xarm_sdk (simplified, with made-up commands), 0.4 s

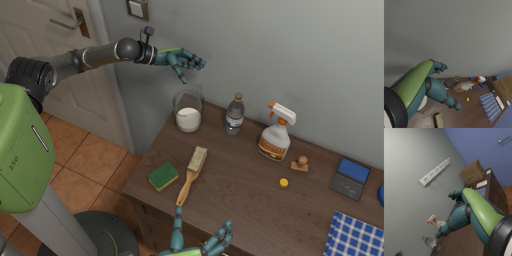R 586 -119 1249, 22 97 -14, 97 -20 12, 96, tips 15 -12 123, 21 106 124, 4 106 125, -13 107 122, -28 104 102. L 492 413 1131, 82 -43 -37, -38 -90 21, 96, tips 15 12 123, 21 -106 124, 4 -106 125, -13 -107 122, -28 -104 102. Camera 595 -401 2049, -7 54 -84, 99 14 1
right.set_servo_cartesian([586.5, -119.2, 1249.3, 139.0, -79.5, 118.7])
right.set_gripper_position(850)
right.move_thumb(14.9, -12.0, 123.1)
right.move_index(21.1, 105.6, 124.2)
right.move_middle(3.9, 106.3, 125.3)
right.move_ring(-12.6, 106.7, 121.6)
right.move_little(-28.2, 104.3, 102.2)
left.set_servo_cartesian([492.0, 412.7, 1131.2, 150.2, -64.5, 4.7])
left.set_gripper_position(850)
left.move_thumb(15.1, 12.0, 123.1)
left.move_index(21.1, -105.7, 124.2)
left.move_middle(4.0, -106.2, 125.3)
left.move_ring(-12.6, -106.9, 121.5)
left.move_little(-28.1, -104.4, 102.2)

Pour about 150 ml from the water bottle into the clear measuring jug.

right.set_servo_cartesian([586.4, -119.4, 1249.3, 138.9, -79.5, 118.8])
left.set_servo_cartesian([536.7, 409.2, 1099.6, 160.1, -63.6, 13.5])
left.move_index(21.1, -105.6, 124.2)
